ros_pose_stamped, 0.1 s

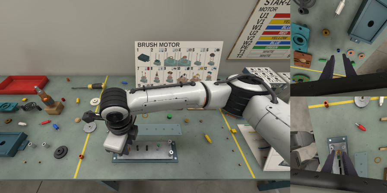R 322 67 51, 0 0 -100, 97 -26 0, 28. L 394 712 57, -19 32 -93, -86 -50 0, 29. Base. Head 0 48. Camera 149 0 529, 67 0 -74, 0 -100 0
right_pose: {position: {x: 0.3218, y: 0.0675, z: 0.0514}, orientation: {x: 0.794, y: 0.608, z: 0.000, w: 0.001}}
right_gripper: {position: 0.0285}
left_pose: {position: {x: 0.3939, y: 0.7125, z: 0.0570}, orientation: {x: -0.851, y: 0.489, z: 0.167, w: 0.094}}
left_gripper: {position: 0.0295}
base: {forward: 0.0000, left: 0.0000, turn_left: 0.000}
head: {pan: 0.000, tilt: 0.839}

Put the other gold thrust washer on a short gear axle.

right_pose: {position: {x: 0.3226, y: 0.0650, z: 0.0844}, orientation: {x: 0.794, y: 0.608, z: 0.000, w: 0.001}}
left_pose: {position: {x: 0.3939, y: 0.7125, z: 0.0573}, orientation: {x: -0.851, y: 0.489, z: 0.167, w: 0.094}}
base: {forward: -0.0002, left: 0.0000, turn_left: 0.000}
